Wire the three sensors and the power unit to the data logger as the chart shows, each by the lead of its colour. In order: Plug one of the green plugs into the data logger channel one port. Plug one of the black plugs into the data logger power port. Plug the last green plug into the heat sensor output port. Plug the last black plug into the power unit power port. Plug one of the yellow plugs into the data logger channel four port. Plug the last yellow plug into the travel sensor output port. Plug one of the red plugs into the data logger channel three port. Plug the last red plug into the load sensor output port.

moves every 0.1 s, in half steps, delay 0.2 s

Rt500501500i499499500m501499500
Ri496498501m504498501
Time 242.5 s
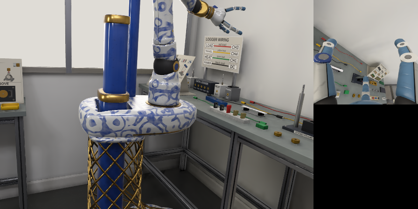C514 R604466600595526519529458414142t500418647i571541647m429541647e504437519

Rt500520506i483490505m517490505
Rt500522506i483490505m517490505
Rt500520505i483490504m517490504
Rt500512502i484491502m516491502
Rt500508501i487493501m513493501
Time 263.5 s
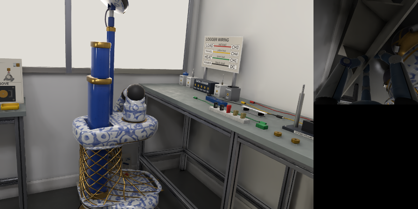C514 R415727722501600499544498410019t500498644i521514647m479514647e456596717

R479520541i501497500m499498500
R482518536i501495500m499496500
R485516529i502493500m498494500
R488512523i502489500m498490500
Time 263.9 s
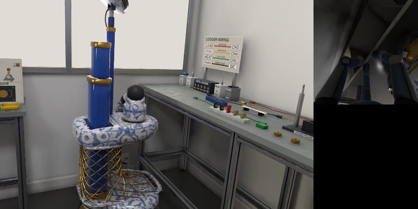C514 R410731731501600498544498410021t500497644i521516647m479515647e455605713

R492508514i502486499m497487499
Ri500485499m498486499
hold
hold
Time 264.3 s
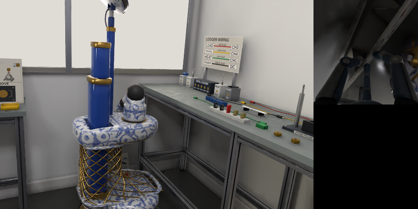C514 R408733735501600498544498410021t500497645i521516647m479516647e454608712

Rt500490500i509505500m491506500
Rt500491499i508505499m492505499
Rt500491498i507504498m493505498
Rt500491498i509505499m491506499
Rt500485502i506501500m495501500
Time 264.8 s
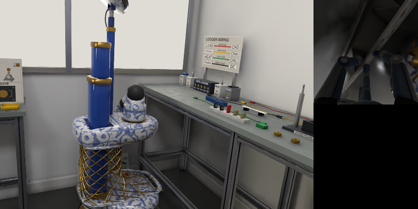C514 R408733735501600499544499410035t500490644i526519647m473519646e454608712

Rt500482504i504500501m496499501
R500500500t500485504i501498501m499497501
hold
hold
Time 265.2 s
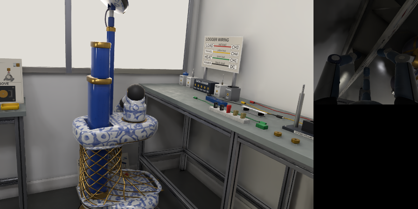C514 R408733735500600500544500410054t500473646i533521646m467521646e454608712

Ri500499500
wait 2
R500498500
R500490500e500490500
R500478500e500478500
R500468500e500468500
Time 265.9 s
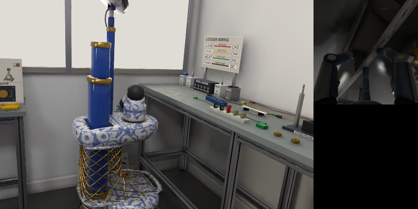C514 R408733735500600500544500410056t500468647i533519647m467519647e454607712

R500458500e500458502
R500450500e503448506
R500452500e503454504
R500458500e500460500
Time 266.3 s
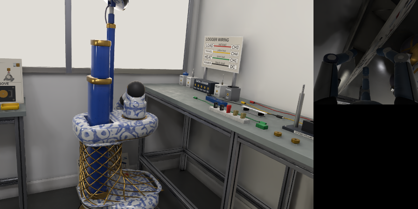C514 R408725735500600500544500410056t500468647i533519647m467519647e454598713

R502458500e500458500
R500458500e500458500
R500460500e500460500
R500462500e500462500
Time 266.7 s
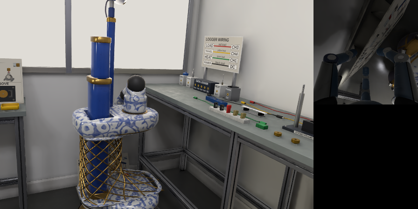C514 R408716735500600500544500410056t500468647i533519647m467519647e454589713

R500460500e500462500
R500462500e500464498
R500460500e500460498
R500458498e500458500
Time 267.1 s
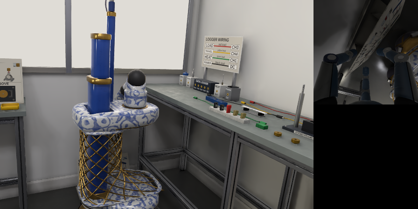C514 R408708735500600500544500410056t500468647i533519647m467519647e454581713

R500458500e500458500
R500460500e500462500
R500462500e500462500
R500460500e500460500
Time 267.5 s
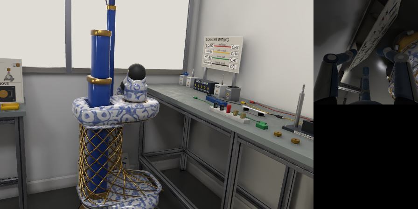C514 R408699735500600500544500410056t500468647i533519647m467519647e454572713

R500460500e500462500
R500460500e500462498
R502460500e500460498
R500462500e497462496
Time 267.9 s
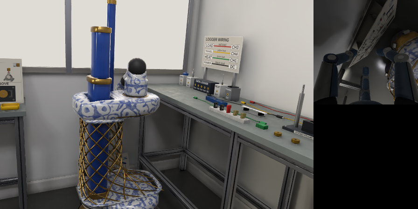C514 R408691735500600500544500410056t500468647i533519647m467519647e454564713

R500470500e497470494
R500480500e497480496
Re500490498
hold
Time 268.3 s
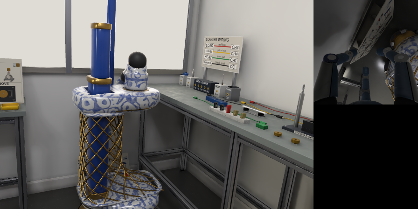C514 R408684735500600500544500410056t500468647i533519647m467519647e454557712

hold
hold
R503474493t500505500i495497500m505497500
R506446489i490494500m510494500
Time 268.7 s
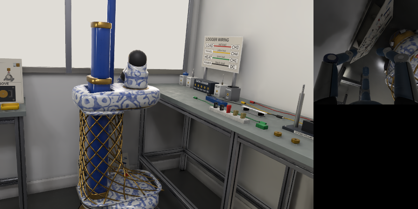C514 R408683735500600500544500410056t500468647i533519647m467519647e454557712

R507418484t500506500i490494500m510494500
R510404480t500505500i491495500m509494500
R514394477t500505500i495497500m504497500
R514392477t500503499i497498499m503498499
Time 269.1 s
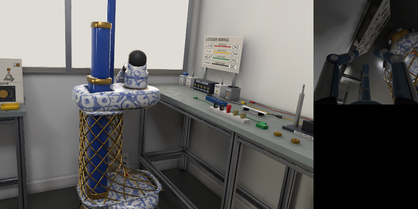C514 R410668732500600501544501410037t500474647i523513647m477513647e457540718

R512390477t500510496i489493495m511494495
R512392475t500501500i499499500m502499500
R512392477t500499501
R510392480
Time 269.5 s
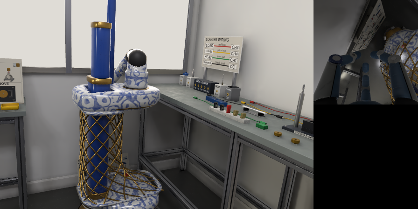C514 R412645727499600501544501410020t500482645i515509644m484509644e461518721

R509390482
R507390484
R506390489
R506390491
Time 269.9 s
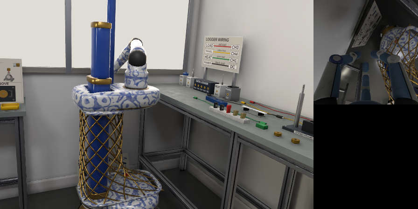C514 R414622723500600501544501410028t500478647i519511646m481511646e467499718

R506388491
R504390491
R505390493
R507390493
